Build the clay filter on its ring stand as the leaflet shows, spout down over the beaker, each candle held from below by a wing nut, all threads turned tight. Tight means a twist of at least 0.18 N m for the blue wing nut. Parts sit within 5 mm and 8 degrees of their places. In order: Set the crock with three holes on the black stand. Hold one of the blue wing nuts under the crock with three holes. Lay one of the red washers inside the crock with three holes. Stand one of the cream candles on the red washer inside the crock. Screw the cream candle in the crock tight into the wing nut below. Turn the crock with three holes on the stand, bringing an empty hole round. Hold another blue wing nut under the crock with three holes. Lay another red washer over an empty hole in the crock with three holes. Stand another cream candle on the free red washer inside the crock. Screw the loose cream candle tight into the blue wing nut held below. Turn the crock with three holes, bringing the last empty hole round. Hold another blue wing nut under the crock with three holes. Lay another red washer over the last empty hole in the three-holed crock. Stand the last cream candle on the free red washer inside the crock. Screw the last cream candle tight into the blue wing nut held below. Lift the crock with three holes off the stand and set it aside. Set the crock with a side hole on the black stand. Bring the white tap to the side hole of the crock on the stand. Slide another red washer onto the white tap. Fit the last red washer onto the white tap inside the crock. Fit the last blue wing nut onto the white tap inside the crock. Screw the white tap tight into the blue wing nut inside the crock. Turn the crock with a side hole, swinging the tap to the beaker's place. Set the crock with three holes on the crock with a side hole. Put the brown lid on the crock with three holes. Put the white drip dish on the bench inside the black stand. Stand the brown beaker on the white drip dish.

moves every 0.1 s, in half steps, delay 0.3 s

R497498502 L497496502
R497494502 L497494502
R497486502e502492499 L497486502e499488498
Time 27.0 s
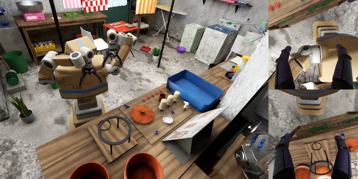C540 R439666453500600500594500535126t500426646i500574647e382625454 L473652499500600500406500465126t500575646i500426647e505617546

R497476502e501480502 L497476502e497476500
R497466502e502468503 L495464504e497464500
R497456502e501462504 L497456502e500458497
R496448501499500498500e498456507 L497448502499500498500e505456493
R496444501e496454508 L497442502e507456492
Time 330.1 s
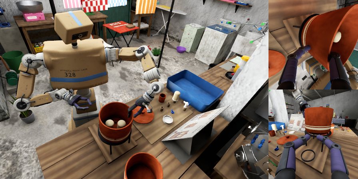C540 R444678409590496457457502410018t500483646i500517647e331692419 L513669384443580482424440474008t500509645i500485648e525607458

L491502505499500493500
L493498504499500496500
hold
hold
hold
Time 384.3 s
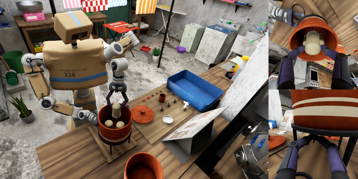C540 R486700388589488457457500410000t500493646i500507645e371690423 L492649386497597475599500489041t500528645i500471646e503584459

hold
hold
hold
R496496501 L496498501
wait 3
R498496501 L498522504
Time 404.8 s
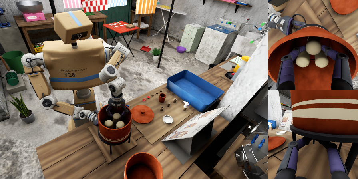C540 R487700388589488457457499410000t500493646i500507645e371690424 L492671387500600500595500470042t500530646i500472646e490596445

L497498503500460500500t500503500i500497500
L497498503498412501500
L498498504500388500500
L500498506500394500500t500496500i500502500e494512492
L498498504500432500500t500491498i500513497
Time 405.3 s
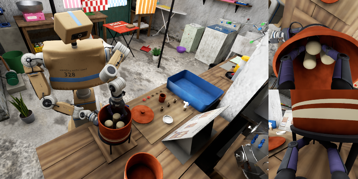C540 R487700388589488457457499410000t500493646i500507645e372690424 L492671386499600499599501490048t500534646i500469646e491597444

L498498504500480500500t500482495i500527491
L498498504500540500500t500477492i500536486
L498498504500588500500t500482495i500529490
L498498504500610500500t500483496i500526492
L498498504499608498500t500489497i500518495e500498500
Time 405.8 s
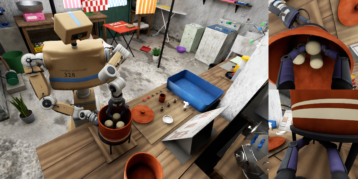C540 R487700388589488457457499410000t500493646i500507645e371690423 L492671386500600500598500518042t500530645i500472646e490598444

R498496501 L498498504499570498500t500496499i500506499
L498498504500520500500t500501500i500499500
L498498504500460500500t500502500i500498500
L497498503500412500500
L497498503501390502500e497522490
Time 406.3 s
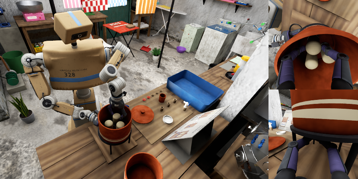C540 R487700388589488457456499410000t500493646i500507645e371690424 L492671386500600500587500451044t500531645i500471646e491596445

L498498504500392500500t500500501e496512493
L500498506500430500500t500491499i500513498
L498498504500478500500t500482495i500526492
L498500504500540500500t500476492i500535487
L498498504500590500500t500482495i500527491
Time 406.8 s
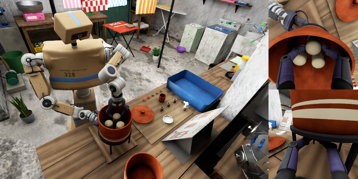C540 R486700388589488457457499410000t500493646i500507645e371690424 L492671386500600499596500528045t500531646i500470646e491598443

L500498506500612500500t500485496i500523493
L498498504500608500500t500488497i500519495e498496504
L498498504500568500500t500490498i500515496
L497498503500524500500t500492498i500513497
Lt500493499i500511498
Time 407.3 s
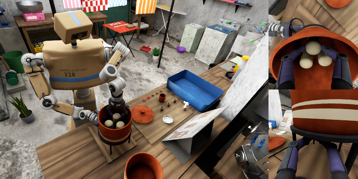C540 R487700388589488457457499410000t500493646i500507645e372690424 L492671387500600500592500460042t500530645i500472646e491596445

Lt500493499i500510498
Lt500495499i500508498
Lt500498500i500503500
Rt500527483i500464475 L497500503497494500500t500501500i500499500
L497500503497456500500t500502500i500498500
L500500503500412500500i500498500
L500498503501390502500e490522485
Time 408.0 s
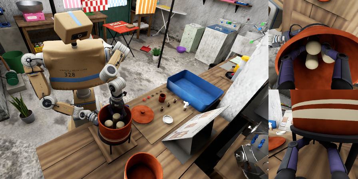C540 R487700388589488457457499410000t500493646i500507645e371690424 L492671386500600499588500452044t500532646i500471646e491595445

L497498503501394502500
L497498505500432500500t500492499i500512498e495508494
L497498505500478500500t500483496i500524493
L498498504500540500500t500477493i500533488
R497496503 L498498504500588500500t500482495i500526491
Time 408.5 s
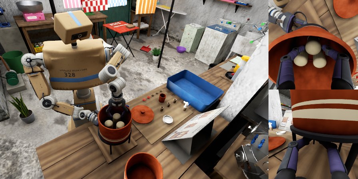C540 R487700388589488457457499410000t500493646i500507645e371690424 L492671386500600499597500525048t500533646i500469646e490599443

L498498504499612498500t500485496i500522493
L498496504499608498500t500490498i500515497e498496501
L498496504500570500500t500497499i500505499
L498498501500518500500t500501500i500499500
L498498504500460500500t500503500i500497500
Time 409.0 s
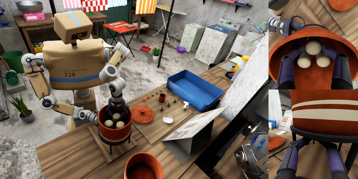C540 R486699388589488457456499410000t500493646i500507645e371690424 L492671386500600499592500460042t500530646i500472646e491596445

L498498504500412500500i500498500
L498498504500390500500e497520490
L497498503500394500500t500500501e494512492
L497498505500430500500t500494499i500509498
L497498505500480500500t500485496i500522494
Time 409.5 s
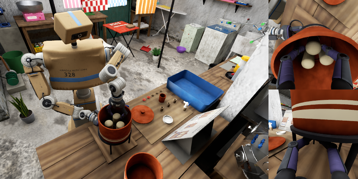C540 R486700388589488457457499410000t500493646i500507645e371690424 L492671386500600499599500489048t500533646i500469646e491598444

L498498504500540500500t500479494i500530490
L498498504500588500500t500483495i500525492
L498498504500610500500t500485497i500522494
L498498504499606498500t500490498i500515497e497496503
L498498504499568498500t500496499i500505499
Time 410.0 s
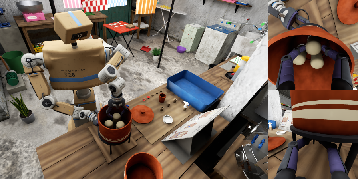C540 R486699388589488457457499410000t500493646i500507645e371690424 L492671386500600500600500509042t500530645i500472646e491597444

L497498503500522500500t500501500i500499500
L500498503500460500500t500503500i500498500
L498498504500412500500
R498496501 L498498504500390500500e495518488
L498498504500392500500
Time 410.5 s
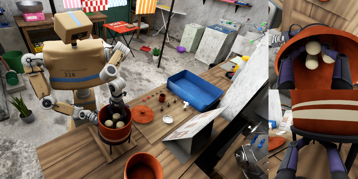C540 R486699388589488457456499410000t500493646i500507645e371690423 L492671386500600500589500455045t500532646i500470646e491596445

L498498504500430500500t500491499i500512498e495508494
L498500504500480500500t500482496i500525493
L500498506500542500500t500476492i500534486
L498498504500590500500t500481494i500528490
L498498504500612500500t500484496i500523493
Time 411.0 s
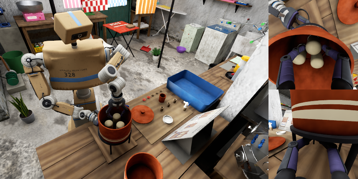C540 R486699388589488457457499410000t500493646i500507645e371690423 L492671386500600500596500529043t500531646i500471646e490598443

L498498504500606500500t500490498i500516496e498498501
L498498504499570498500t500496499i500506499
L497498503499520498500t500501500i500499500
L497498503500460500500t500502500i500498500
L497498503500412500500t500502500i500498500
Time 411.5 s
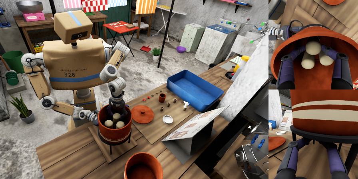C540 R486699388589488457457499410000t500493646i500507645e371690424 L492671386500600500589500455042t500530646i500472646e491596445

L498498504500390500500e495520488
L498498504500392500500
L498498504500430500500t500491499i500512498e496510495
L497498505500480500500t500482496i500526493
L500498506500540500500t500474492i500536486
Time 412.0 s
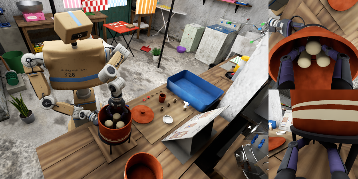C540 R487699388589488457457499410000t500493646i500507645e371690424 L492671386500600499599500510048t500533646i500469646e490599443

L498498504500588500500t500479494i500530489
L498498504500610500500t500482495i500525492
L498498504500608500500t500487497i500519495e498498501
L498498504500568500500t500490498i500515497
L497498503500528500500t500492498i500512497
